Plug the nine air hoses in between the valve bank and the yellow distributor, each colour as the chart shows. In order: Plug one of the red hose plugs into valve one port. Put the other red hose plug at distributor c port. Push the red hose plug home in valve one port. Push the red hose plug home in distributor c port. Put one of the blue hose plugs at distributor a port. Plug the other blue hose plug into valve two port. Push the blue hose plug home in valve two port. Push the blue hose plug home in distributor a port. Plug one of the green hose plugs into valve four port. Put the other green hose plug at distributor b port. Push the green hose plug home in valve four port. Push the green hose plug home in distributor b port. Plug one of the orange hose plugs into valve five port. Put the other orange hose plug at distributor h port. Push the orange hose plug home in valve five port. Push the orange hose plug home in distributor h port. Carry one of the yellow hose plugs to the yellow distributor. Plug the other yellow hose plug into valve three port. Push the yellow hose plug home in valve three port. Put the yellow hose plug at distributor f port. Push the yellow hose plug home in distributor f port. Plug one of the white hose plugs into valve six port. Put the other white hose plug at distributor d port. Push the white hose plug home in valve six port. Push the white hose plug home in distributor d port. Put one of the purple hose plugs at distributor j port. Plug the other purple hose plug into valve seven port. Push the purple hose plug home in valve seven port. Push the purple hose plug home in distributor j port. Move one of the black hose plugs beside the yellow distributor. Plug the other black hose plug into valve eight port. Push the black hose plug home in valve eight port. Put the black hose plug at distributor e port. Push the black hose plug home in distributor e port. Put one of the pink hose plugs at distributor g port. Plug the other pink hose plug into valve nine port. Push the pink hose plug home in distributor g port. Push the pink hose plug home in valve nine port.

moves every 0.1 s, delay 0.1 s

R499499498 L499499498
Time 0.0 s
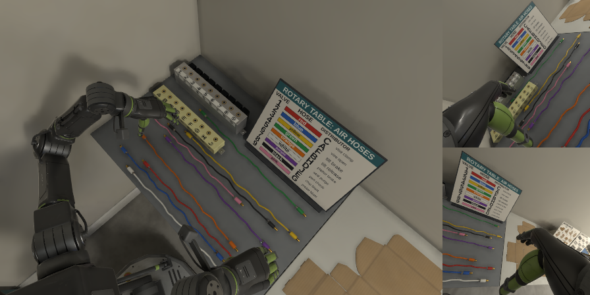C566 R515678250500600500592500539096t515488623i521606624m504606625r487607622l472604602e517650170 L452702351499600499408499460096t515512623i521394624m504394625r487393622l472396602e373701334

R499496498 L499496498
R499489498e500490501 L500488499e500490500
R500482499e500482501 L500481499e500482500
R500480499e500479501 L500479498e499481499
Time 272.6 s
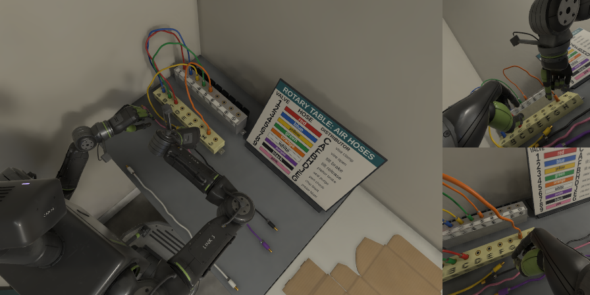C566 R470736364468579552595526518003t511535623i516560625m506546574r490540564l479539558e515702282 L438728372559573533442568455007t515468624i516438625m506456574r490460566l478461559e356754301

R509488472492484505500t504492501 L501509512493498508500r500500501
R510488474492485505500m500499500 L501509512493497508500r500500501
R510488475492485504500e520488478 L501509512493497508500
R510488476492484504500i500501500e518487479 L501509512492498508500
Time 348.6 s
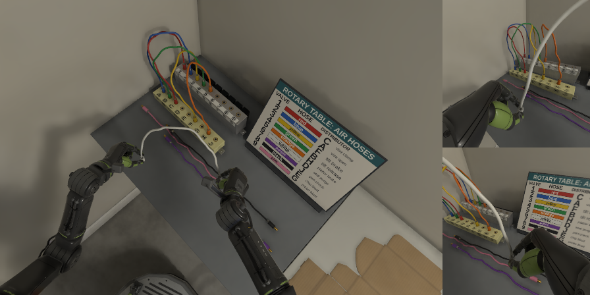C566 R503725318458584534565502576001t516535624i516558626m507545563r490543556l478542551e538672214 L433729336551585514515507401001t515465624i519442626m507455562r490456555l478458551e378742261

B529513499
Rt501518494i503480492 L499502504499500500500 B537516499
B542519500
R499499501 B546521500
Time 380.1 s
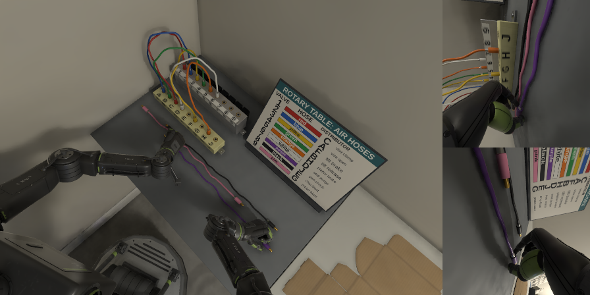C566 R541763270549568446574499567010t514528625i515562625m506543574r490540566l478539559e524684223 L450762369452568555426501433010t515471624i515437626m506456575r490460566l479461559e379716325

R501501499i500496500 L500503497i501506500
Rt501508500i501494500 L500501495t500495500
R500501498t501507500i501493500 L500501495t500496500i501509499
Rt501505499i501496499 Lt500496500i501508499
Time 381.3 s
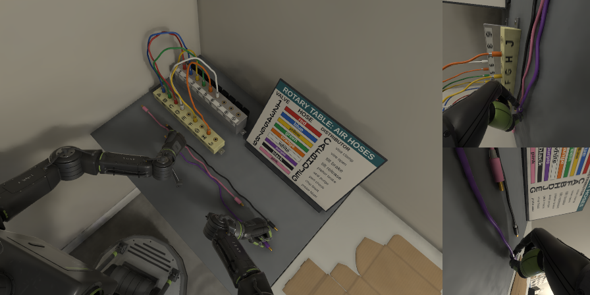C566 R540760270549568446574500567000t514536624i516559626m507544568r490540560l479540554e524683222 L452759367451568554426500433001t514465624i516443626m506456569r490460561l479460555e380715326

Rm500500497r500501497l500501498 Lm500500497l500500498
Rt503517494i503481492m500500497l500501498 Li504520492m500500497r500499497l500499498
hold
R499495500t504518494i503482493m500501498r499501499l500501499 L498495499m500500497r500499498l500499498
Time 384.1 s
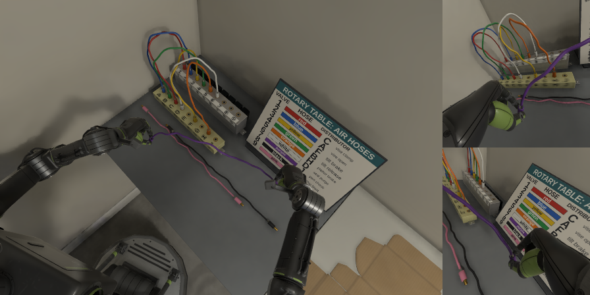C566 R548730316468595507528503596002t515534624i516558626m507545563r490543556l478542550e524677222 L439730354533594499480506402002t519466624i516443626m506455563r490456556l478458550e352727326

R472495513505506510500 L499498504497493489500
R459493515504512506500e500494488 L494496511498491493500e499504497
R454491515504514504500i503481492e500490488 L492495513499491494500t499482494e496501500
R454491515504515504500t503523491i504477490 L491496514499491494500e496501500
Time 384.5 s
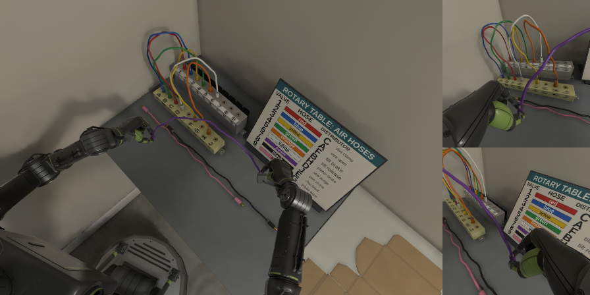C566 R532728323460590518541500591002t515534624i516558626m507545563r490543556l478542550e524675218 L439729358546589501493504400002t518466624i516443626m506455563r490456556l478458550e350730324

R455491515504515505500t503527489i505474488 L492496514499490494500e498502498
R456492515504515505500t504530486i506471484 L493497514498490494500
R456492515504515505500t505534484i506467482 L494496514498491493500
R455492515504515505500t506537481i507464479 L493496514499491494500
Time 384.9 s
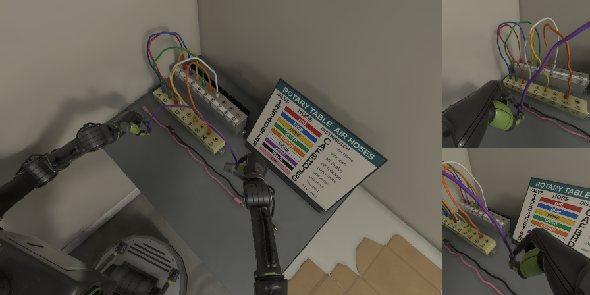C566 R513724330459585533561498579001t515535624i516557625m507545563r490543556l478542550e524672219 L436727365554584506508502400002t517466624i516443626m506455563r490456556l478458550e349731323

R454492515504515505500 L492496513499490494500t499482493
R458492514504514504500 L493496512499490494500
R467493512503511504500 L494497510499493495500
R477495508502508503500i508465479 L496498507499495497500
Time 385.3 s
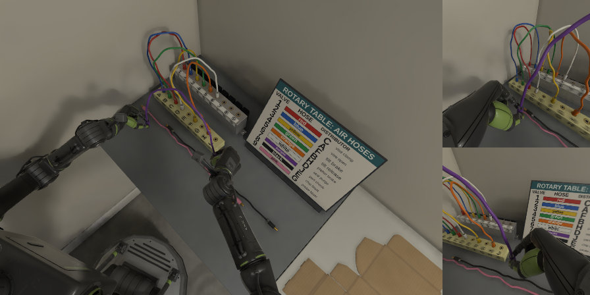C566 R495721337462581545575499566001t515535624i516557625m507545563r490543556l478542550e524673228 L434726371559579512522499402002t515466624i516443626m506455563r490456556l478458550e350732322

R488497503t505533484i507468482
R497497500501501500500t504525490i505475488m500501499r500501499
R500498499t503517494i503482493l500501500 L499498499
R499499499
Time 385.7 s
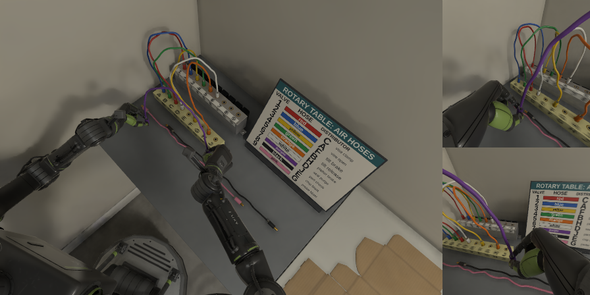C566 R493721338463580547578499563002t515535624i516557625m507546562r490544555l478542550e523673230 L433726372560579513524498403002t515466624i516443626m506455563r490456556l478458550e350732322

hold
Rm500499501r500499500l501500500
hold
B503494502
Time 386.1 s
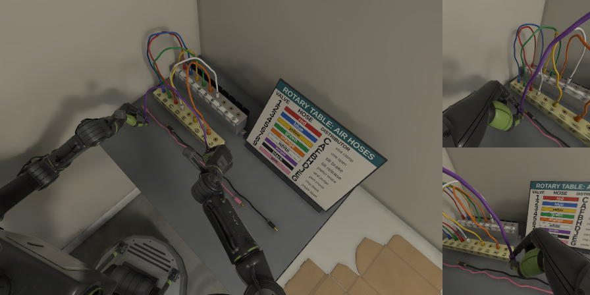C566 R493721338463580547578499563002t515535624i516558626m507545562r490543555l478542550e523673230 L433726372560579513524498403002t515466624i516443626m506455563r490456556l478458550e350732322

B509483505
B516470509
B522459512
B525454514
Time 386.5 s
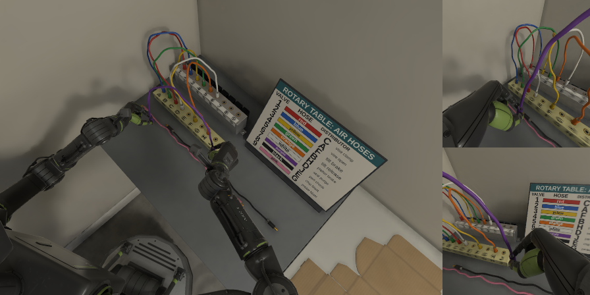C566 R502720341462580546576498565002t515535624i516558626m507545563r490543555l478542550e537673234 L442726374560579515526498404002t515466624i516443626m506455563r490456556l478458550e362732322

B525454514
B523458513
B518467510
B511480506
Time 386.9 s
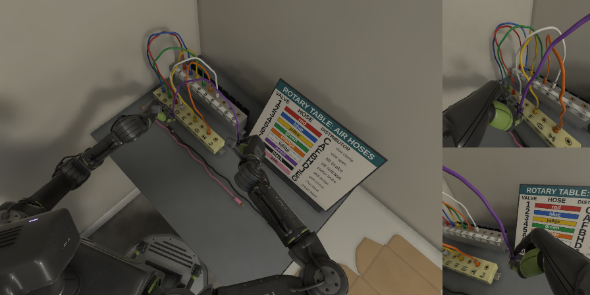C566 R522722347459580545573499568002t515535624i516558626m507545563r490543555l478542550e558673242 L460726377558579517530498405002t515465624i516443626m506455563r490456556l478458550e378732322

hold
hold
hold
hold
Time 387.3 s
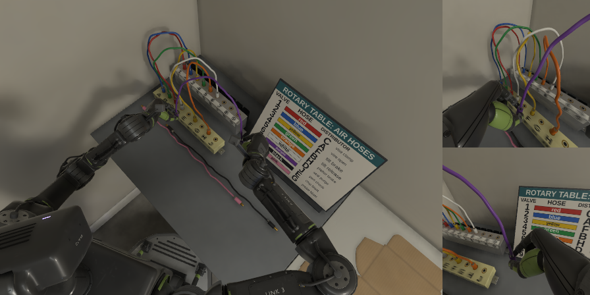C566 R520720348460580545573498568002t515535624i516558626m507545563r490543555l478542550e559673243 L459726377559579517531498405002t515465624i516443626m506455563r490456556l478458550e379732322

Rt501518494
hold
hold
hold
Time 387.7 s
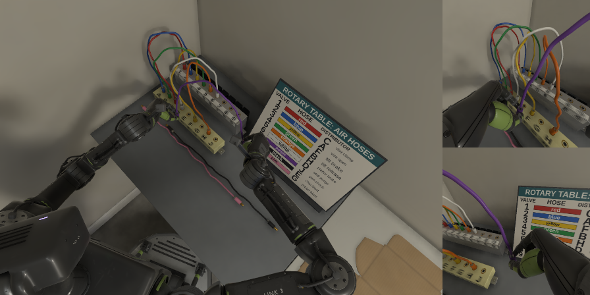C566 R522721348459580545573499568002t514534624i516558626m507545563r490543555l478542550e559673242 L461726378559579517530498405002t515465624i516443626m506455563r490456556l478458550e380732322

hold
hold
hold
hold
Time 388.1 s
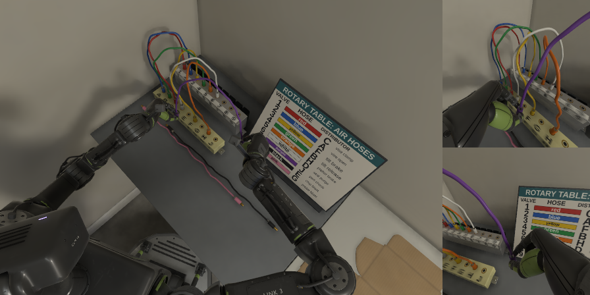C566 R522721348460580545573499568002t514534624i516558626m507545563r490543555l478542550e559673242 L460726377559579517530498405002t515465624i516443626m506455563r490456556l478458550e380732322

hold
R499499499
hold
hold
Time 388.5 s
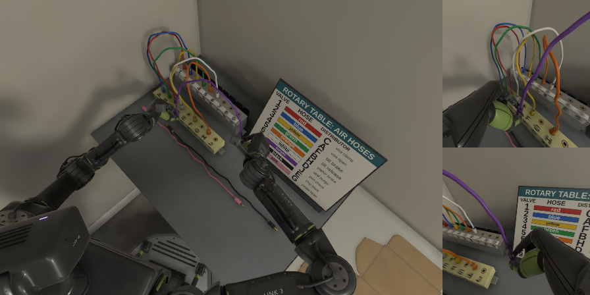C566 R522721348460580545573499568002t514534624i516558626m507545563r490543555l478542550e560673242 L460726377559579517530498405002t515465624i516443626m506455563r490456556l478458550e380732322

hold
hold
R494498510501504500500 L496499501500499499500
R488497522502509501500 L493499504501497499500
R483496533502512502500t503520493i504480491 L490499507501496499500
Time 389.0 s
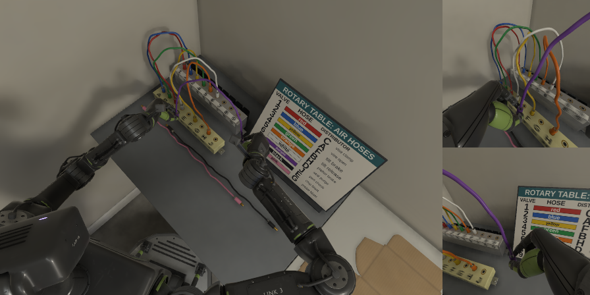C566 R521721349460579546575499566002t514534624i516558626m507545563r490543555l478542550e559673244 L460726378559579518531498405002t515465624i516443626m506455563r490456556l478458550e380732322

R481495540502514502500t503518493i504482492 L489499507501495498500
R480495542503516502500e476500552 L489499507501494498500
R480495541503515502500t504522492i500478490 L489499507501494499500
R484499540502510501500t506525490i500475488 L489498507501495499500
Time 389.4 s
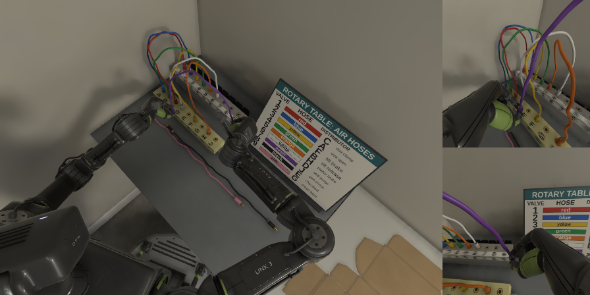C566 R513719369470576557588500547001t513535624i521557625m507545563r490543555l478542550e548674270 L455726382559577524539499408002t515465624i516443626m506455563r490456556l478458550e379733322

R489505539502503501500t508529487i503472485 L489498507501495498500
R497511534502495501500t508533485i506469483 L489499507501494498500
R503515527501487500500t508536482i507466480e492508509 L490499506501494499500
R506517523500484500500t508537481i508465479e494506506 L491499506502495499500
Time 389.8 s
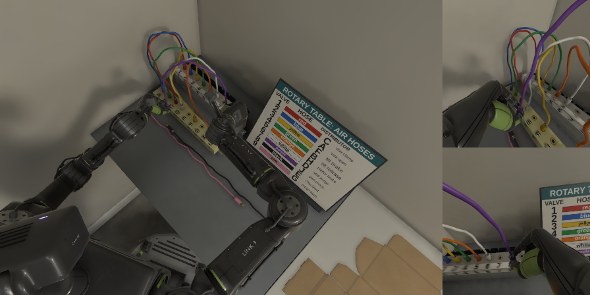C566 R509723386468575559588501547001t514535624i516557625m507545563r490543555l478542550e540678280 L450726386558575530547499412002t515465624i516443626m506455563r490456556l478458550e377734321

R507517522500484500500e493507506 L491498506502495498500t500483494i503520492
R506514518501487500500 L492499505501496499500
R504509512501490499500 L493499504500497499500
R502503505
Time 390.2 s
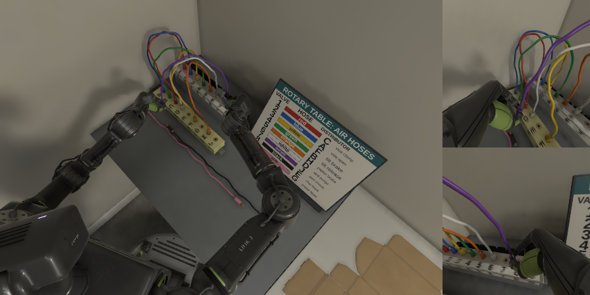C566 R511730394457575551577501563001t514535624i516557625m507545563r490543555l478542550e538680282 L447726388557574535552500415002t514466624i516443626m506455563r490456556l478458550e376733320

R500500500t506534483i507467481
R500498498501500500500t505527489i505474488m500501499r500501500
Rt504519493i503481492r499501499
Rt505518494i503483493 Lt503482494
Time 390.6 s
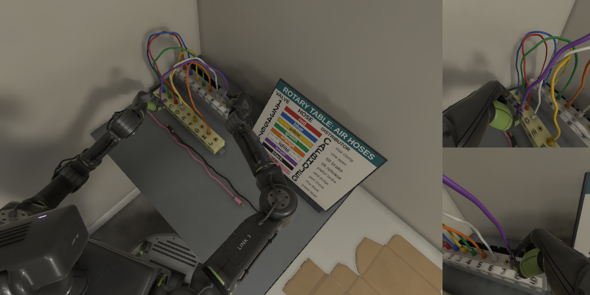C566 R511731396455575550574500567001t514535624i516557625m507545562r490543555l478542550e537681283 L446726389558574536553499415002t513466624i516443626m506455563r490456556l478458550e376734320

Ri503482493
R500499499r500499500 L500499499
R501499498
Rt501518494m500499501
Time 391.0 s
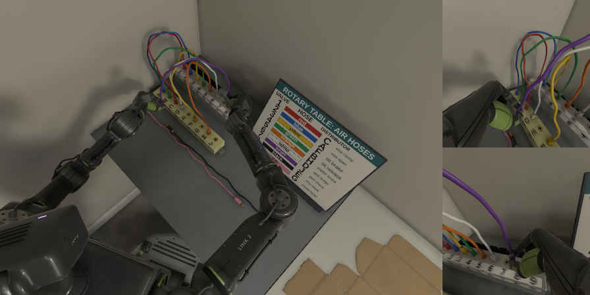C566 R511731396455574550574500567002t517535624i516558625m507546562r490543555l478542550e537681283 L446726389558574536553499415002t513466624i516443626m506455563r490456556l478458550e376734320

hold
hold
hold
hold
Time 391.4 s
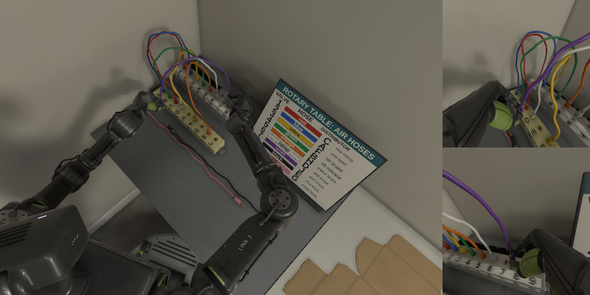C566 R512731396455574550574500567002t516534625i516558625m507545563r490543555l478542550e537681283 L446726389558574536553499415002t514466624i516443626m506455563r490456556l478458550e376734320

hold
R495502504501500499500
R490505509503500499500
R488506510503500499500
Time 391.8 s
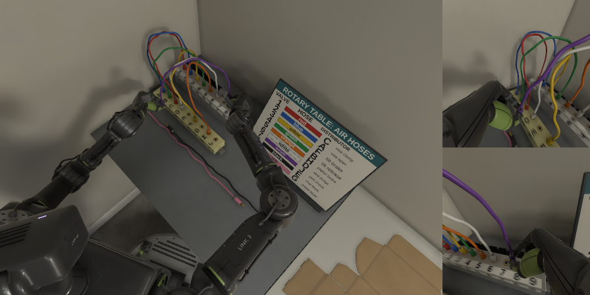C566 R510732397456574551574498567002t516534625i516558625m507545563r490543555l478542550e535683284 L446726389558574536553499415002t514466624i516443626m506455563r490456556l478458550e376734320

R490505509503500498500
R493504506
R496502503502500499500 Lt504482494i503519493
hold
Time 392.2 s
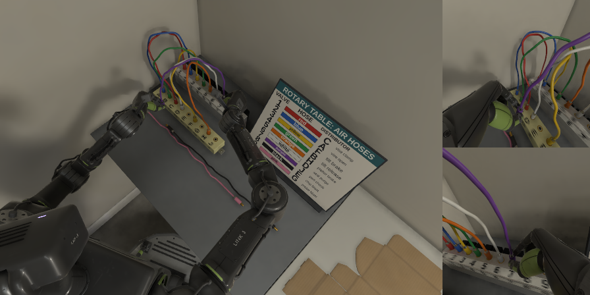C566 R507734401457573553574495567002t516534625i516558625m507545563r490543555l478542550e532686287 L446726389558574536553499415002t514466624i516443626m506455563r490456556l478458550e376734320

R499499499
hold
hold
L500499499
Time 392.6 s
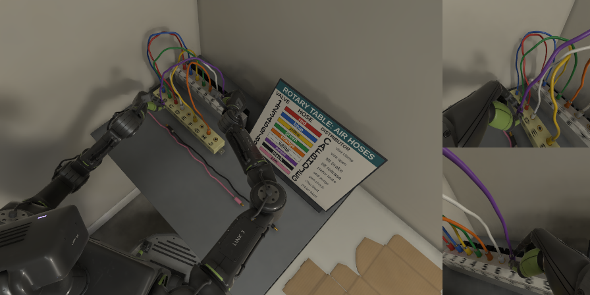C566 R506734402457573554574494567002t516534625i516558625m507545563r490543555l478542550e531686287 L446726389558574536553499415002t515466624i516443626m506455563r490456556l478458550e376734320

Rt500518493
hold
R501500499498500502500
R503501499497500503500
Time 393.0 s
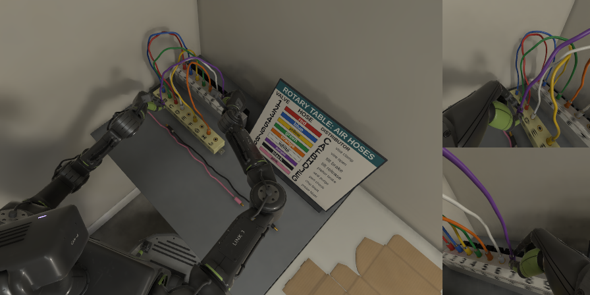C566 R506735402457573553574494567001t514535624i516558626m507545563r490543555l478542550e531686287 L446726389558574536553499415002t515466624i516443626m506455563r490456556l478458550e376734320

R503501500499500502500
R503501500
R502502499
R501503499t503517494i504481492
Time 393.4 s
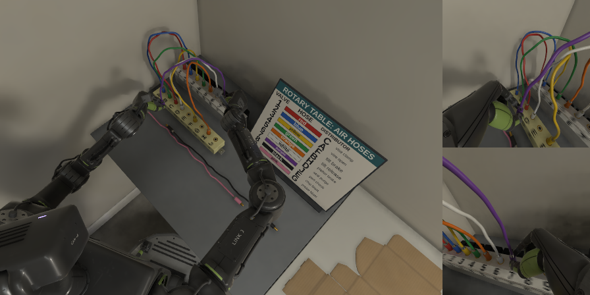C566 R508736402455573552574498567001t514535624i516558626m507545563r490543555l478542550e531686288 L446726389558574536553499415002t515466624i516443626m506455563r490456556l478458550e376734320

hold
Rt503521492i504477490l500499501
Rt503525490i502474487
Rt503529488i503471485
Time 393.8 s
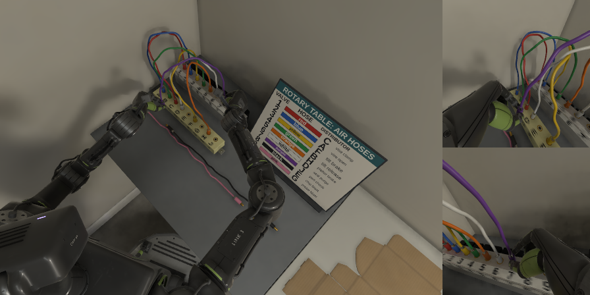C566 R508736402455573552574498567001t515535624i517557625m507545563r490543555l478542551e531686288 L446726389558574536553499415002t515466624i516443626m506455563r490456556l478458550e376734320

Rt503527489i505473487
Rt502522492i504478490r500501500l501501500
Rt503525490i505475488
hold
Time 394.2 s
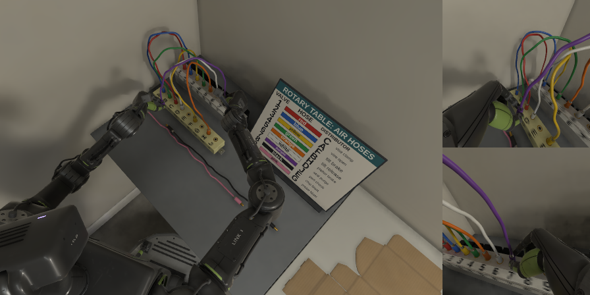C566 R508737402455573552574498567001t515535624i517557625m507545563r490543555l478542551e531686288 L446726389558574536553499415002t515466624i516443626m506455563r490456556l478458550e376734320

Rt502518494i502481492
Ri503482493
hold
hold
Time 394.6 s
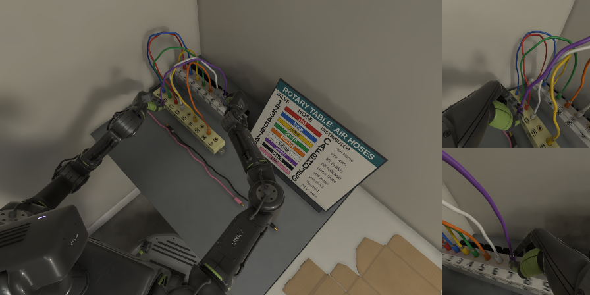C566 R508737402455573552574498567002t515534624i516557625m507545563r490544556l478542551e531686288 L446726389558574536553499415002t515466624i516443626m506455563r490456556l478458550e376734320

hold
hold
hold
R499502498
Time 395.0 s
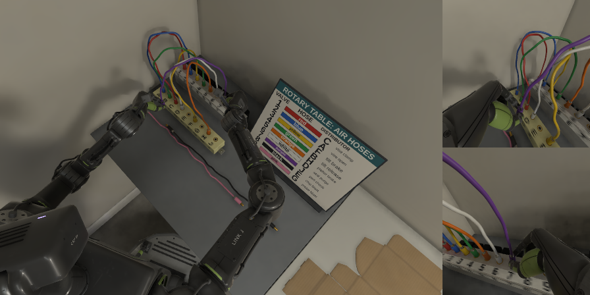C566 R508737402455573552574498567002t515534624i516557625m507545563r490544556l478542551e531686288 L446726389558574536553499415002t515466624i516443626m506455563r490456556l478458550e376734320

R498504497
R498506497t501520493i504480491e498500502
R498507498t502523491i505476489e497501503
R497507499t502527488i505473486
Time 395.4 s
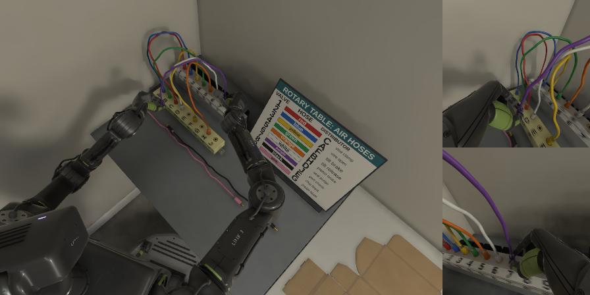C566 R508738402455572552574497567001t516534624i518557626m507545563r490544556l478542551e531687288 L446726389558574536553499415002t515466624i516443626m506455563r490456556l478458550e376734320

R498504499t503531486i504470483
Rt504534483i507467481
Rt505537481i508465479 L500499499
hold
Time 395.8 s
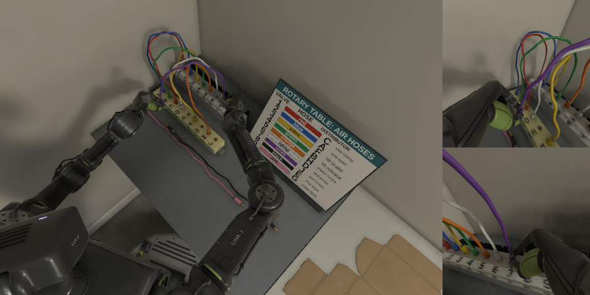C566 R508738402455572552574497567001t515535624i516557625m507545563r490544556l478542551e531687288 L446726389558574536553499415002t515466624i516443626m506455563r490456556l478458550e376734320

hold
hold
hold
R499502499t504533484i507467481
R500501499499500500500t501516495i503484494
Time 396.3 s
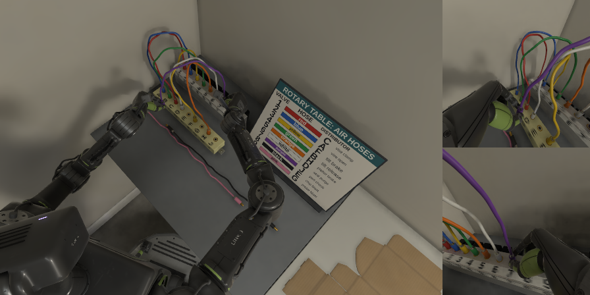C566 R508738402455572552574497567001t515535624i516557625m507545563r490544556l478542551e531687288 L446726389558574536553499415002t515466624i516443626m506455563r490456556l478458550e376734320

R499499498t500499500i500501500
R499496498t500498500i499503500
R500491498t500496500i499504500
R501487498t500495500i499505500m500500502r500499502l500499501
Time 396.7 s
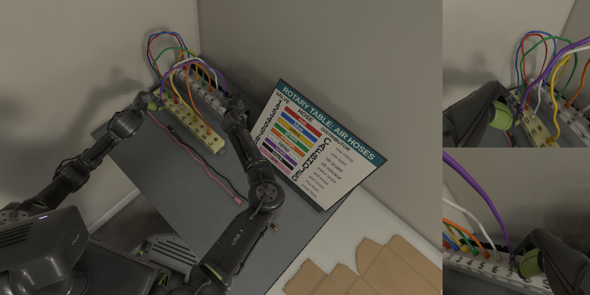C566 R508737402455573552574498567005t515532625i516560625m507545563r490544556l478542551e531686288 L446726389558574536553499415002t515466624i516443626m506455563r490456556l478458550e376734320

R501489498m500499507r500497504l501498505
Rt500498500m500500505r500497507l501497505
Rm500498505r500499504l500499504
Rt500501500m499498504r500500502l500500503
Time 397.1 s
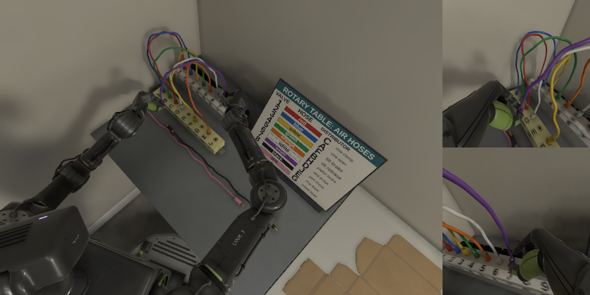C566 R508734402455573552574498567011t515528625i515564626m507544568r490541562l478540556e532684287 L446726389558574536553499415002t515466624i516443626m506455563r490456556l478458550e376734320

Rt500506500i500494500m499500506r500500504l500499504
R498500499l501499503
R498500500t500506500i501494500
R498499500t500505500i501494500
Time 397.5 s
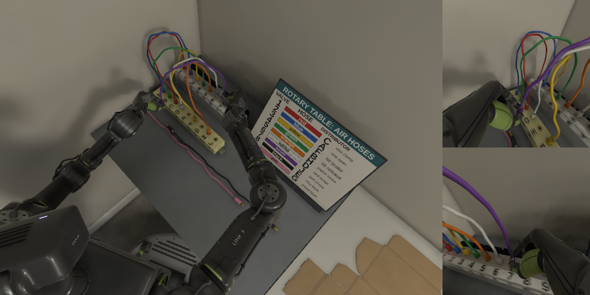C566 R508735402455573552574498567003t515534625i516559626m506544574r490541565l479539559e531685288 L446726389558574536553499415002t515466624i516443626m506455563r490456556l478458550e376734320

R499498499t500499500i501494500
Rt500505498i501494498
Rt500508497i501492496m500500498r500500499l500500499
R499500499t501512497i501493497m500500497r500500498l500501498
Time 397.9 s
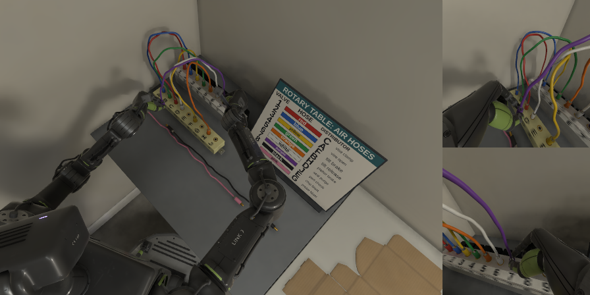C566 R508734402455573552574498567000t515535624i516555625m506544574r490541565l479539559e531685288 L446726389558574536553499415002t515466624i516443626m506455563r490456556l478458550e376734320

R499501499t501510498
R499504499t500508498i501493498m500500497r500500498l500501498
R500507499
R499510499
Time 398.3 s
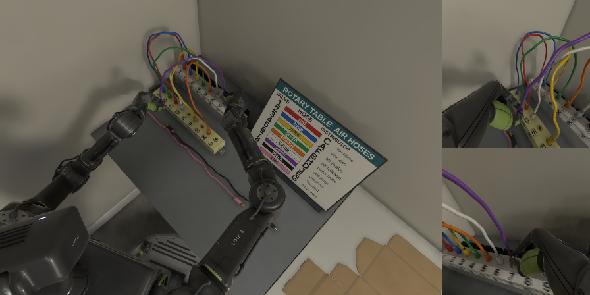C566 R508735402455572552574498567000t516537624i516555625m506544570r490541563l478540557e531685288 L446726389558573536553499415002t515466624i516443626m506455563r490456556l478458550e376734320

R499513499r500500499
R499515498
R499518497
R499521497
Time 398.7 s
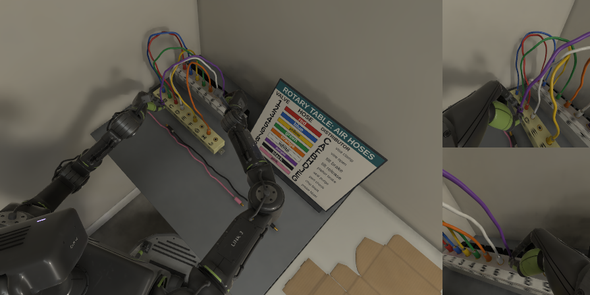C566 R508735402455572553574497567000t518537624i517555625m506544570r490541562l478540557e531687288 L446725388558573536553499415002t515466624i516443626m506455563r490456556l478458550e376734320

R498523497
hold
hold
hold
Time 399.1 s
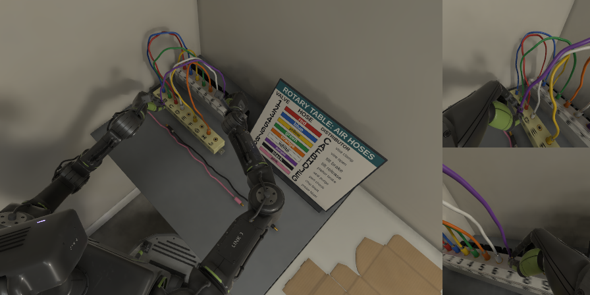C566 R508737402455571554574497567000t518536624i517554625m506544570r490541562l478540557e531688287 L446725388558573536553499415002t515466624i516443626m506455563r490456556l478458550e376734320

hold
hold
hold
hold
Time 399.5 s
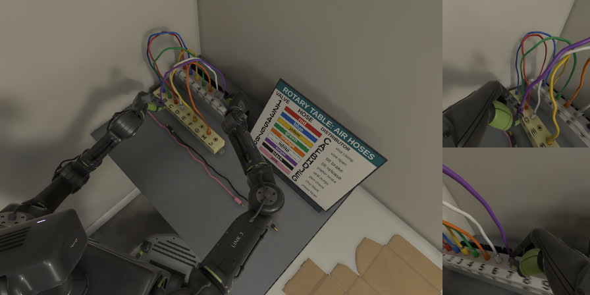C566 R508737402455571554574497567000t518536624i517554625m506544570r490541562l478540557e531688287 L446725388558573536553499415002t515466624i516443626m506455563r490456556l478458550e376734320

hold
R498511499t497507498i500495498m500500501r500500501
R499504499t497501499i499501500m500500502r500500502l501499501e498495503
R499500499t497494500i499509500l500500502
R499496497t498491500i499512500m500500502r500500502l500500502
R499490488499504500500t498491501i499512501m500500502r500500502l500500502
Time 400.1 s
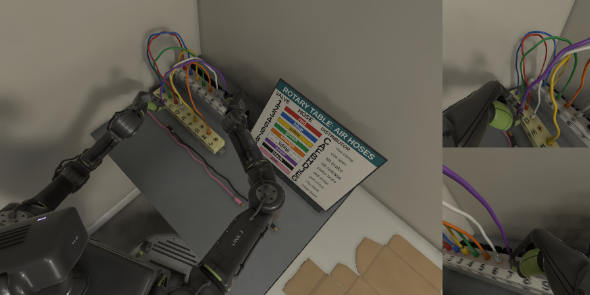C566 R508736402455573552574498567002t516534624i516558625m506544572r490541564l478540558e531685287 L446726389558574536553499415002t515466624i516443626m506455563r490456556l478458550e376734320

R499481479499509500500t499494500r500500502 L500498496
R500474469499514500500t499498500i499502500m500500501 L506498487501498500500
R500471462499517500500e516485485 L515500477501496501500e515503497
R503471459499516501500t500501500i500499500e515483485 L522502469500495501500e522504495
